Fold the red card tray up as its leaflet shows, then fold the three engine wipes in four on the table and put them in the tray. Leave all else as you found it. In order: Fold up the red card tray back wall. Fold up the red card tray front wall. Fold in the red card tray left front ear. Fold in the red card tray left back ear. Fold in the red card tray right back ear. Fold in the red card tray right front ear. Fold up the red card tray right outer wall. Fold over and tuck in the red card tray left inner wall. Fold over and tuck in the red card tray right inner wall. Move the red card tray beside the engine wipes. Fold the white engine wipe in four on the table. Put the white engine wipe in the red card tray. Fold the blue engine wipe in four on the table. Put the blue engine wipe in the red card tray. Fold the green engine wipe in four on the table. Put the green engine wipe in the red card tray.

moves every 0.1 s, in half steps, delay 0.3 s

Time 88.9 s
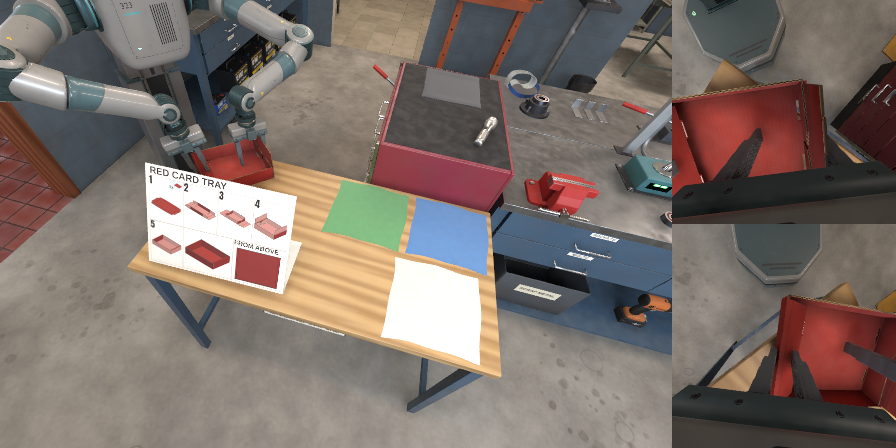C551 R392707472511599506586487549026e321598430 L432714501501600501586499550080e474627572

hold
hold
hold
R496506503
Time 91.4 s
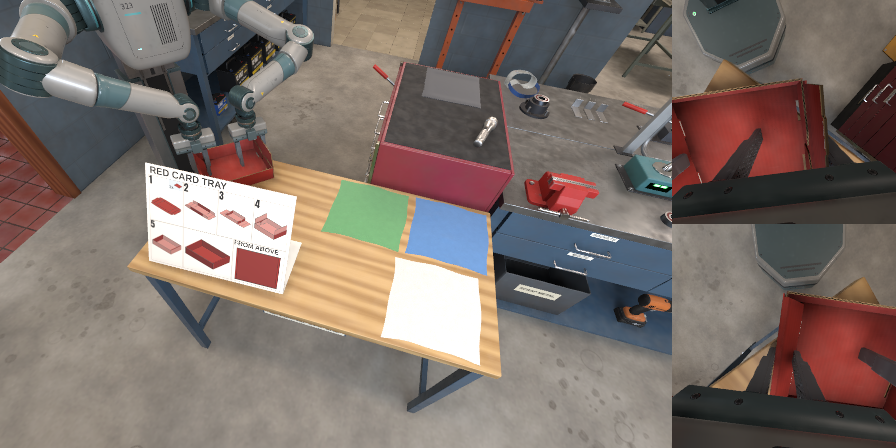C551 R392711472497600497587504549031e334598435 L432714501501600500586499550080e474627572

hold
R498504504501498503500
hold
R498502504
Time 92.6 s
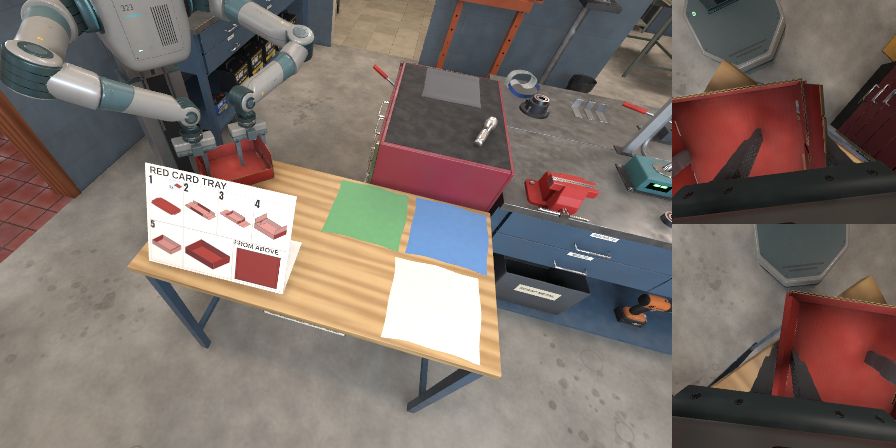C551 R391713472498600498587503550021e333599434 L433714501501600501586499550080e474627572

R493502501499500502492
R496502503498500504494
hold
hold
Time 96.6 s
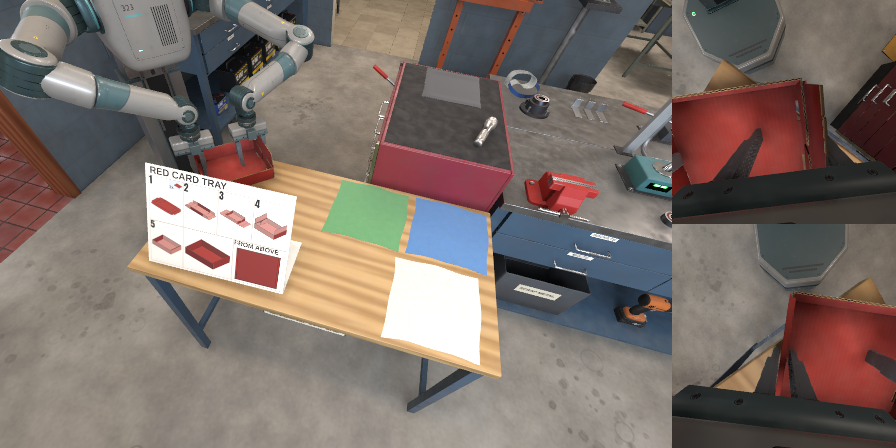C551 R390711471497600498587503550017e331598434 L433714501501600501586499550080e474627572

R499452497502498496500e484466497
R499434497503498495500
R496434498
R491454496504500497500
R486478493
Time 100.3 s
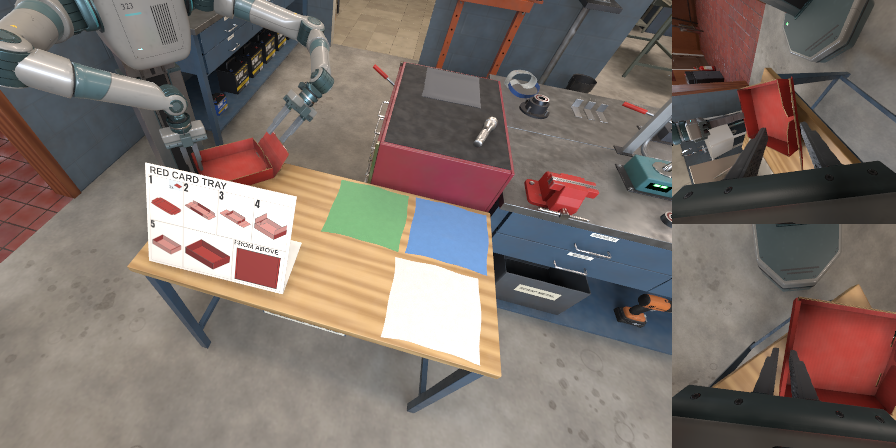C551 R388701470501600500587499550020e324592432 L458689511435566463557575533055e482635619

hold
hold
hold
hold
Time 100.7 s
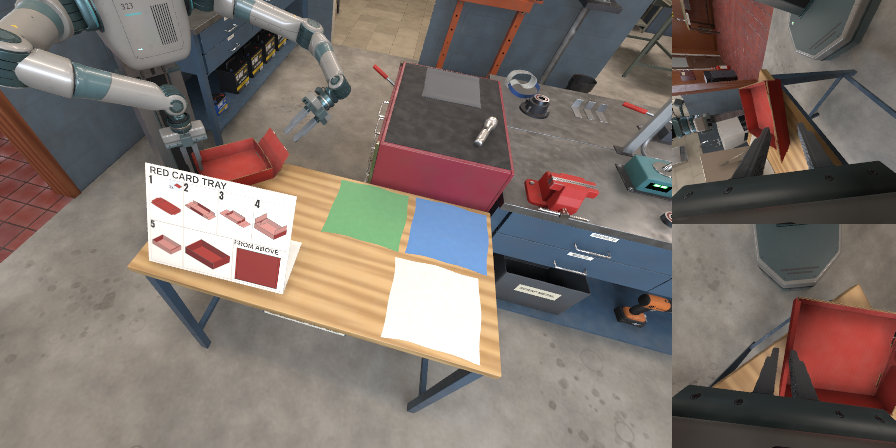C551 R388701470501600500587499550020e324592432 L469693516430559460552580529049e481637620

L500498500500500500497
L495512497
L486536493503500499500
L468552483
L451552473
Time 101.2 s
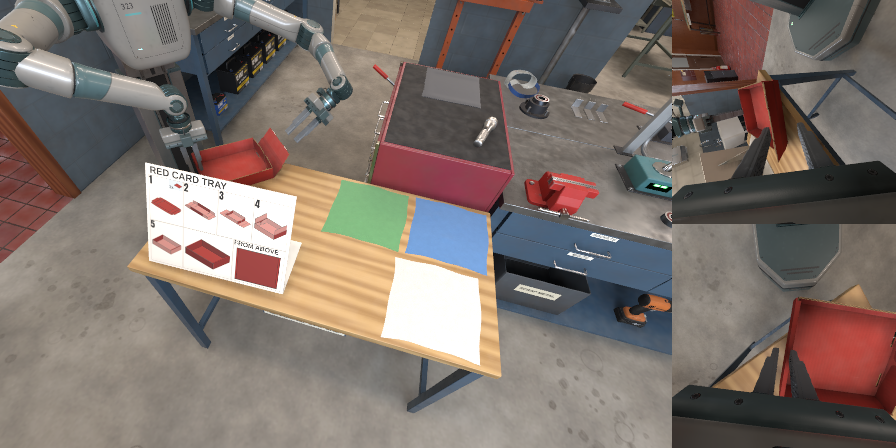C551 R388701470501600500587499550020e324592432 L469693516430560460552580529046e481638620

L441528466
L444496469e500502487
L449472472
L449466472
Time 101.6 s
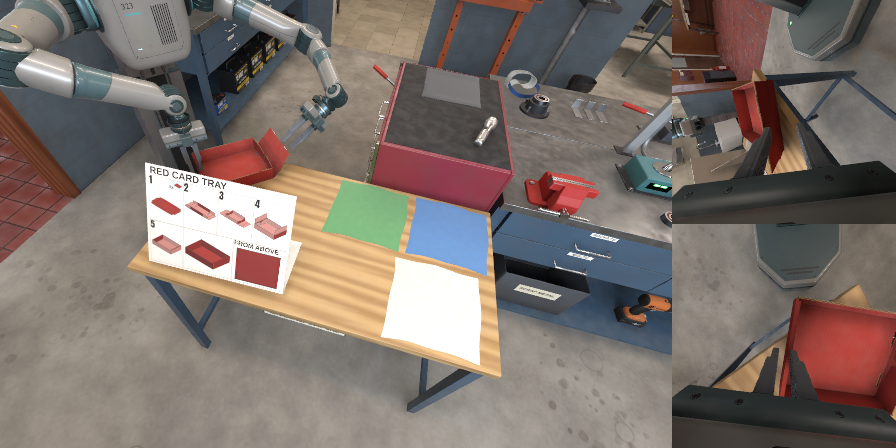C551 R388701470501600500587499550020e324592432 L463701512431560461552580530046e479642617

L444470469
L440478467
L442486468
L446494470
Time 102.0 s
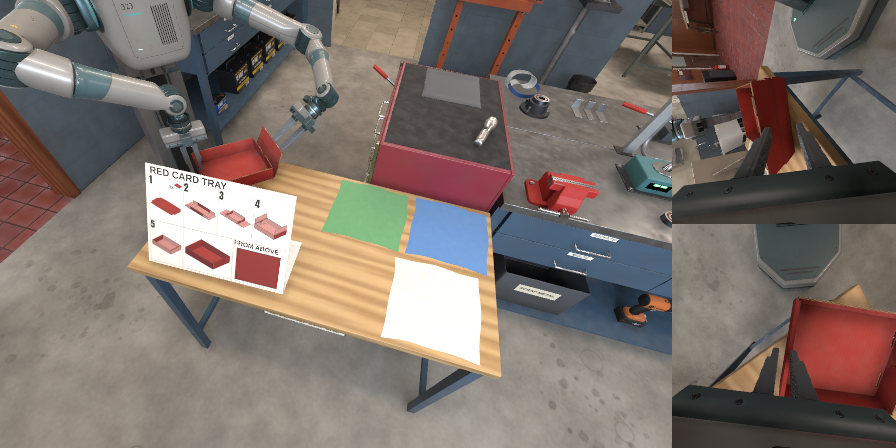C551 R388701470501600500587499550020e324592432 L454697508431561461552579531046e480641615

L451500473500500500505
L456506475e496506476
L465514481501500498510e498504477
L476522486503500493500
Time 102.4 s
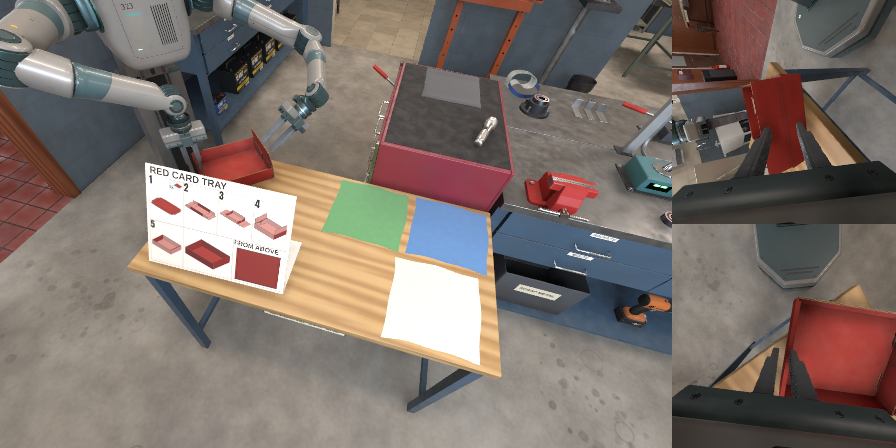C551 R388701470501600500586499550019e324592432 L445695502431561461552579531048e480642612

L484520492504500491500
L489514495
L495506497
hold
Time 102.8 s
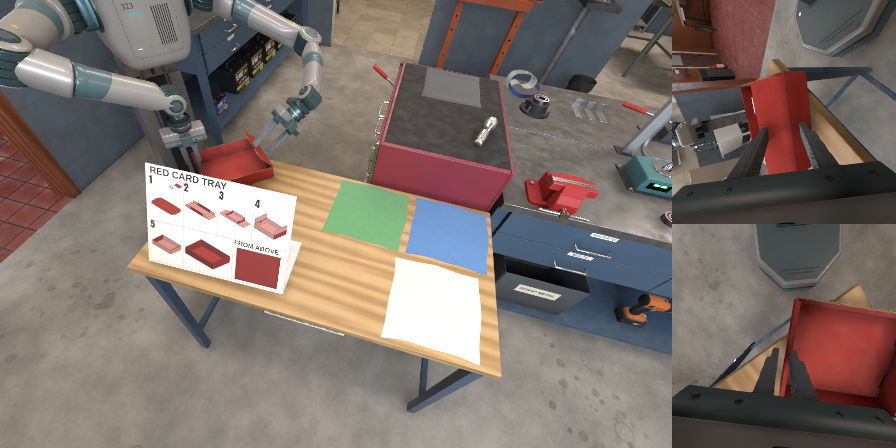C551 R388701470500600500586499550020e324592432 L440698500433563461554578532058e480642610

L498502499501502498500
hold
hold
L496510498507500490503
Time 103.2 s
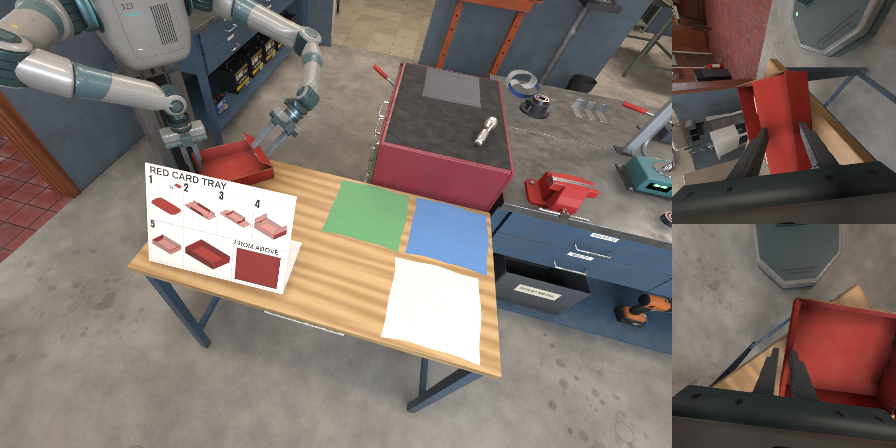C551 R388701470501600500586499550020e324592432 L440699500433564462555577532058e480641609

L493518497512500479500
L491522496519500469497
L492522498522500462494
L496520500522500462494
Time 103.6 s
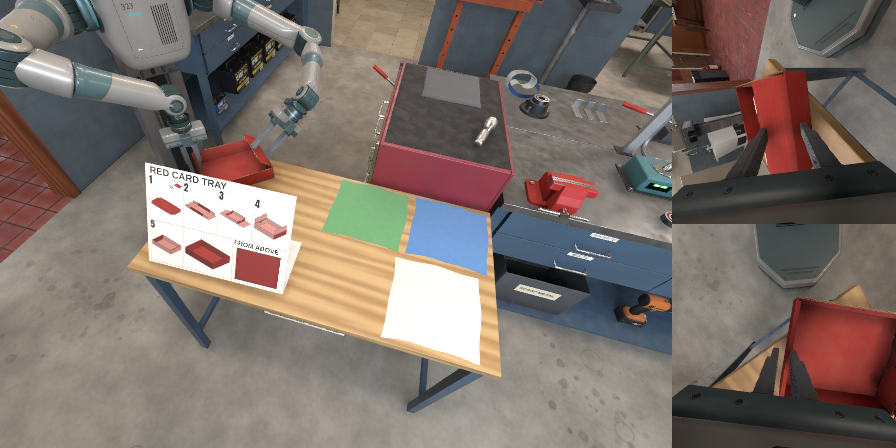C551 R388701470501600500586499550020e324592432 L440700499436568464559573534061e480640607

L496520500522500462495
L497522501521500464500
L497522501521502464495e497462437
L499522502521502464500e493464430
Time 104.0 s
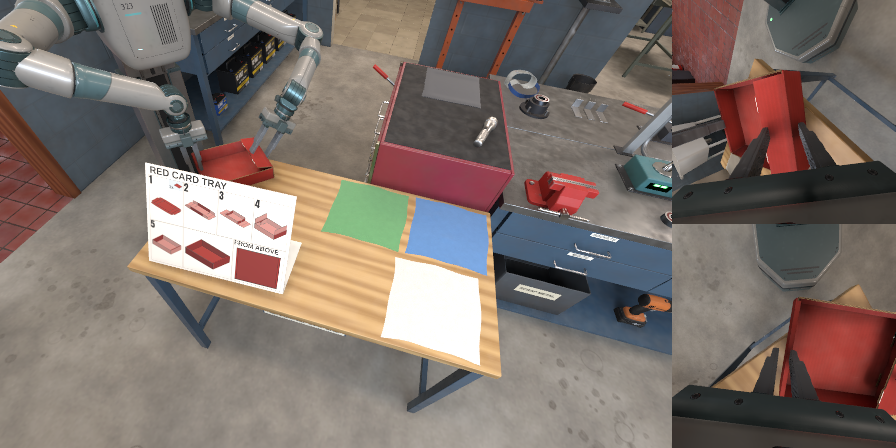C551 R388701470501600500586499550020e324592432 L439703499453584473573554542050e481633600

L499522502521502464494e489468429
L501522503521500466500e486474427
L501522503521500466494
L504524502520500467500
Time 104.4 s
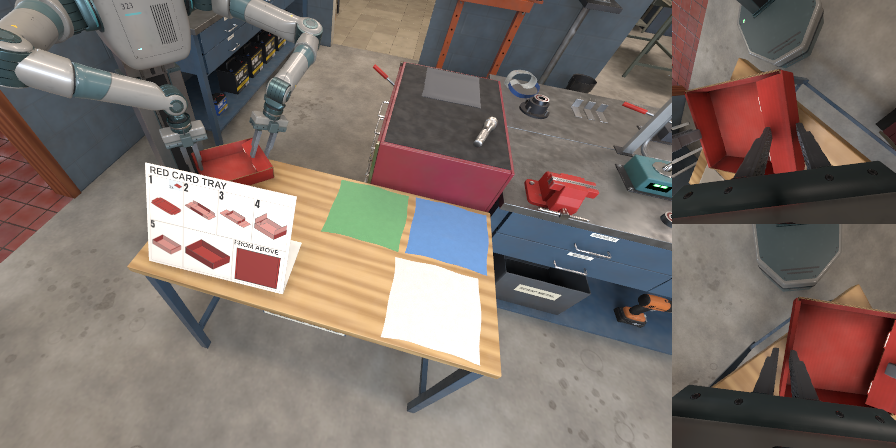C551 R388701470501600500586499550020e324592432 L439706499473595485582531547040e481626590

L502524501519500469497
L505528504519500469500
L505530504515500472500
L506524505511500481500
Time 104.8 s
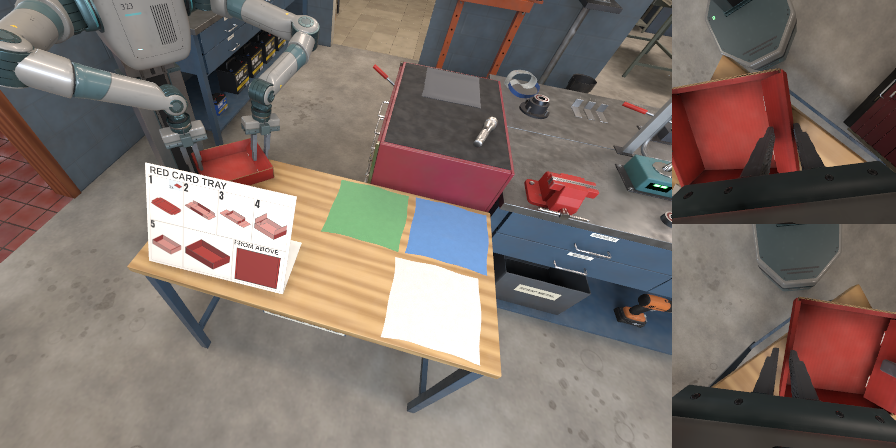C551 R388701470501600500586499550020e324592432 L440709499493600496586508550033e478622578

L505514504507500490500
hold
hold
hold
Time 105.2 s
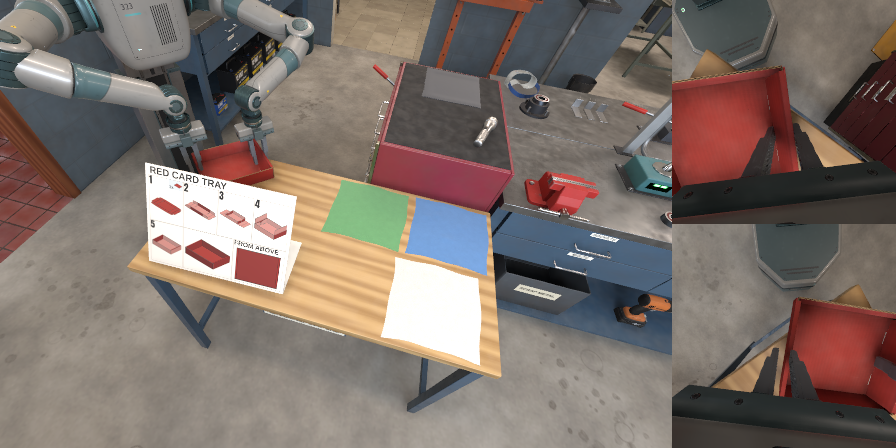C551 R388701470501600501586499550020e324592432 L441712500506600503586494550033e474621570

L504506506500500500490
L506508510499500502490
L506508510498500504490
L508508511499500502490
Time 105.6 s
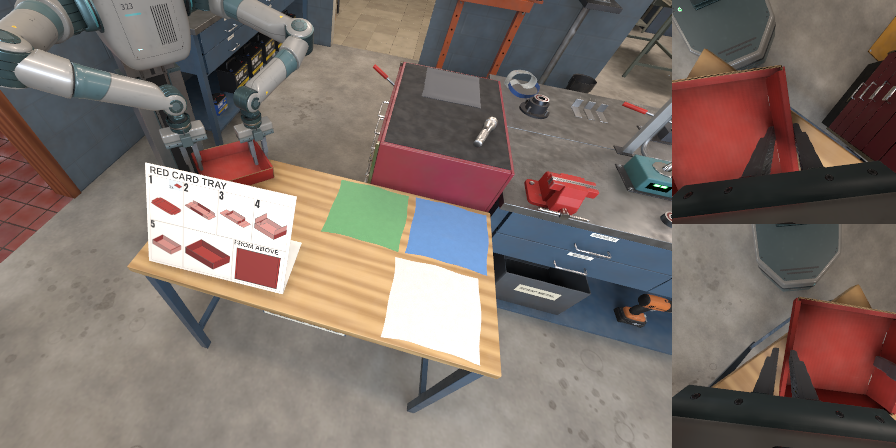C551 R388701470501600500586499550020e324592432 L441712500506600503586493550029e474621570

L506508510499500502490
L506508510500500500490
L506508507503500499491
L504508506504500497492
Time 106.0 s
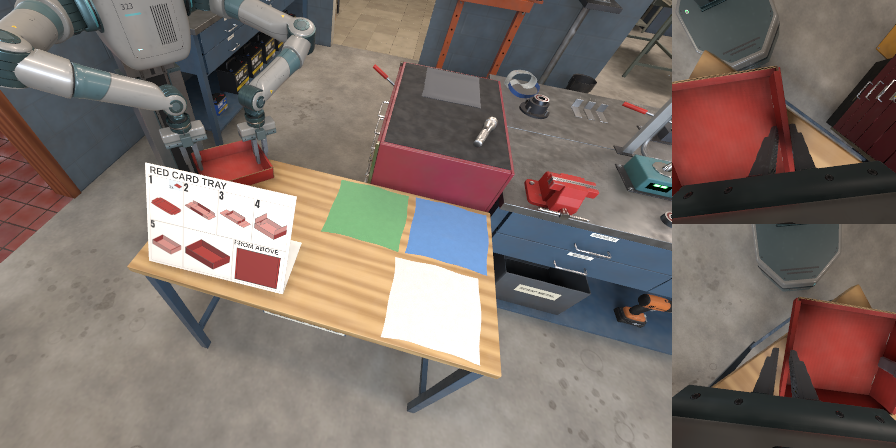C551 R388701470501600500586499550020e324592432 L441712500501600500587499550018e476622574

L504508506504500497493
L500508504502500496495
hold
hold
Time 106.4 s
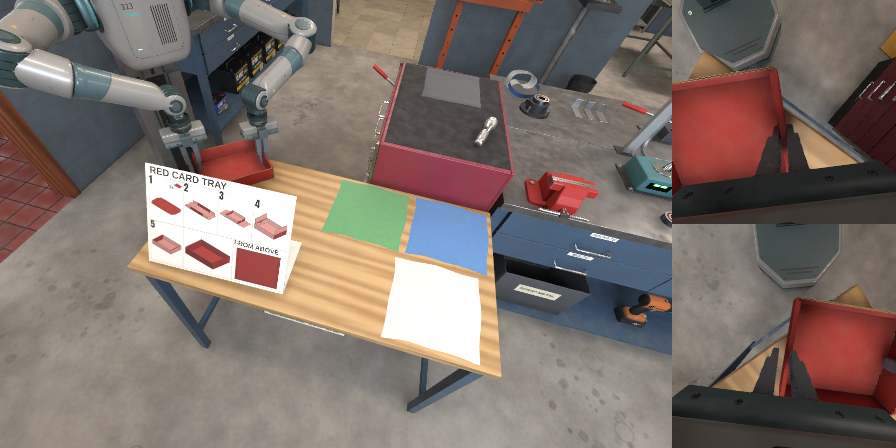C551 R388701470501600500586499550020e324592432 L442712501500600500587500550009e476622575

hold
L500508504504500495510
L502508505507500490505
L503506504
L504502502503500493500
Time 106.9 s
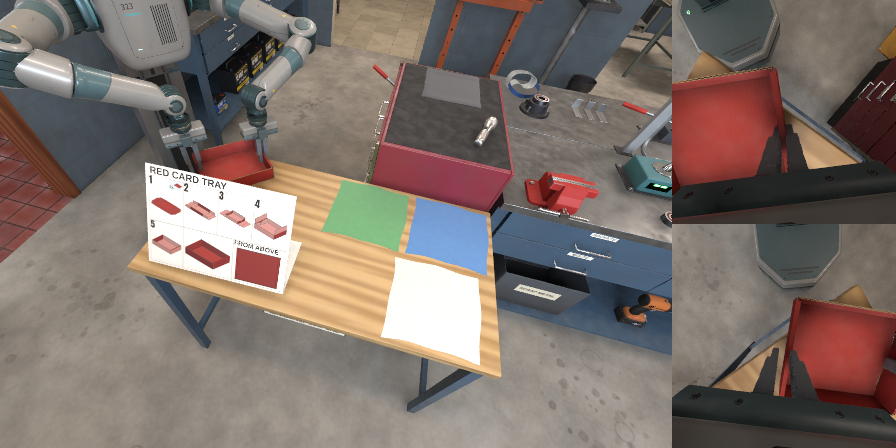C551 R388701470501600500586499550020e324592432 L442712501501600501587498550019e476622574

L501504503
L501504503501500498504
L499504502
L498500499499500502500
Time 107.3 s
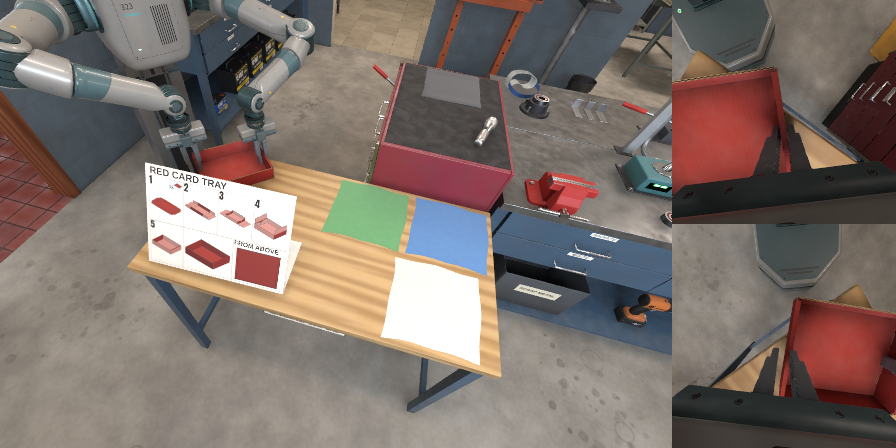C551 R388701470501600501586499550020e324592432 L442713501506600504586493550014e475622572

L498488499498500504500
L498480499496500505500
L498480499
L499488502
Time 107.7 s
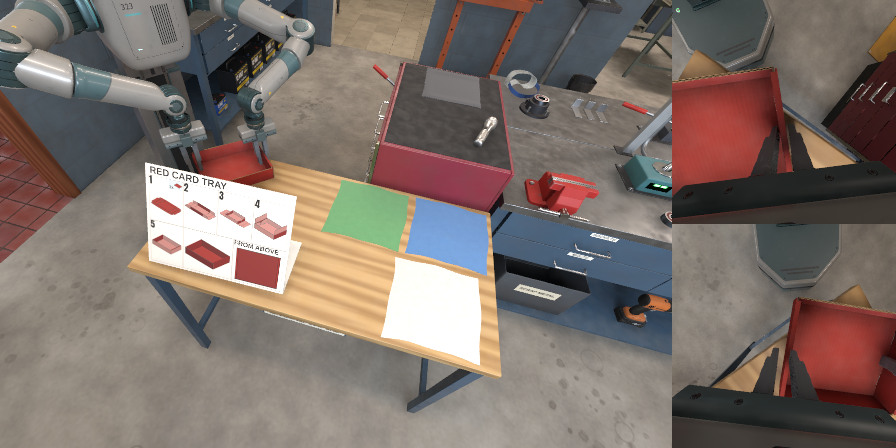C551 R388701470501600500586499550020e324592432 L442714501505600504586494550018e475622572

L499496502499500502500
hold
hold
hold
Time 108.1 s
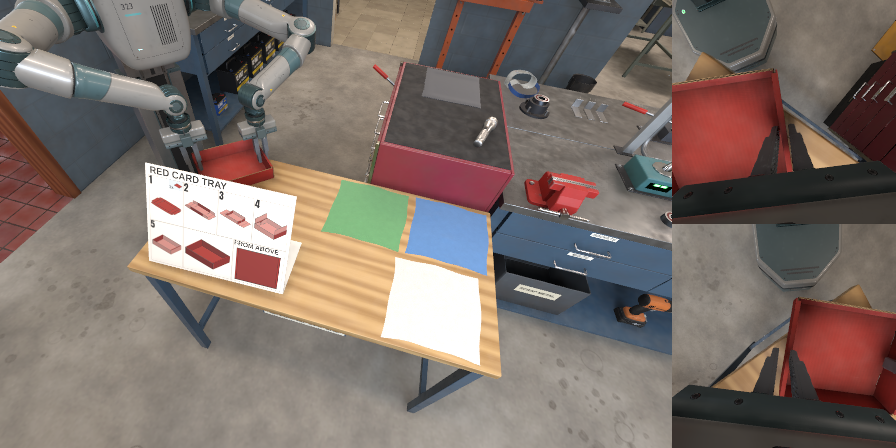C551 R388701470501600500586499550020e324592432 L442711501504600502587496550018e476621574

hold
L501474498499500502500e503480499
L499450497498502504500
L499432497497502505500
L500434500497500505500
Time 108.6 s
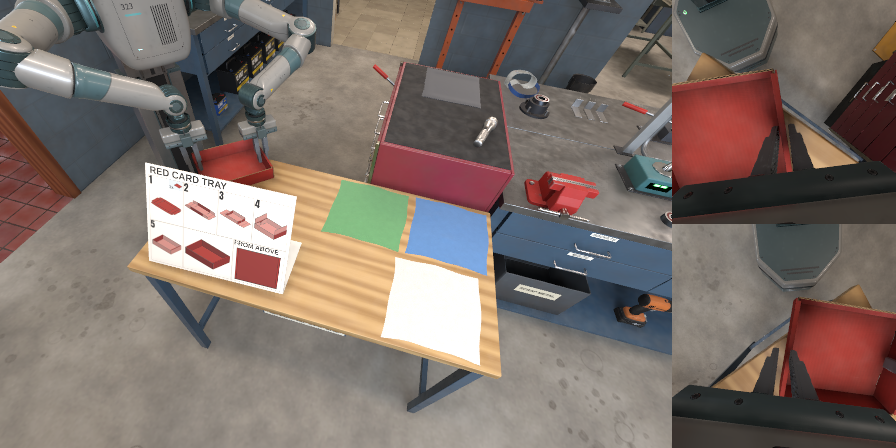C551 R388701470501600500586499550020e324592432 L442710501503600502587497550018e476621574

L506454505
L514478509
L511500510
L506512505
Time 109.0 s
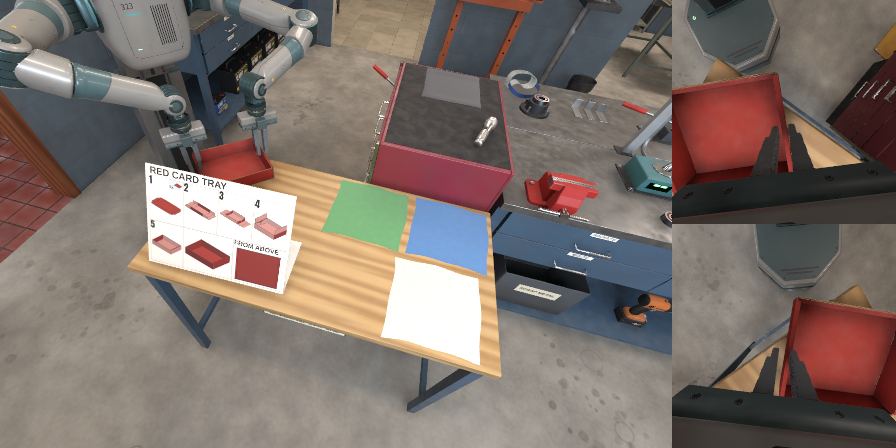C551 R388701470501600500586499550020e324592432 L442701501500600500587500549018e478616575

L502516501
L500516500
L500516500
L500518500
